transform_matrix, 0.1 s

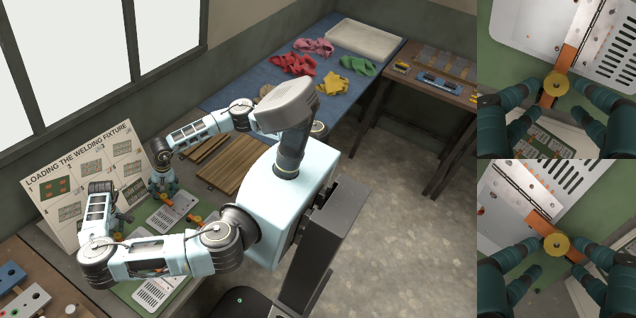R 504 -23 34, 0 0 -100, 73 68 0, 35, tips 18 -26 131, 19 26 131, -19 25 131, -19 -25 131. L 511 224 35, -1 0 -100, -37 93 0, 34, tips 19 25 131, 19 -25 131, -19 -25 131, -19 25 131. Base. Camera -150 628 1139, 34 -62 -70, -82 -56 10
right matrix: -0.682 0.732 -0.004 0.504 0.732 0.682 0.003 -0.023 0.005 -0.001 -1.000 0.034; gripper: 0.035; thumb: 0.018 -0.026 0.131; index: 0.019 0.026 0.131; middle: -0.019 0.025 0.131; ring: -0.019 -0.025 0.131
left matrix: -0.930 -0.366 -0.006 0.511 -0.366 0.930 0.001 0.224 0.005 0.003 -1.000 0.035; gripper: 0.034; thumb: 0.019 0.025 0.131; index: 0.019 -0.025 0.131; middle: -0.019 -0.025 0.131; ring: -0.019 0.025 0.131
base: 0.000 0.000 0.000

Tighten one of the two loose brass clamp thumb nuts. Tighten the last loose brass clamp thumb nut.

right matrix: -0.682 0.732 -0.004 0.504 0.732 0.682 0.004 -0.023 0.005 0.000 -1.000 0.034; index: 0.019 0.025 0.131; middle: -0.019 0.026 0.131; ring: -0.019 -0.026 0.131
left matrix: -0.931 -0.365 -0.003 0.511 -0.365 0.931 0.001 0.224 0.002 0.002 -1.000 0.033
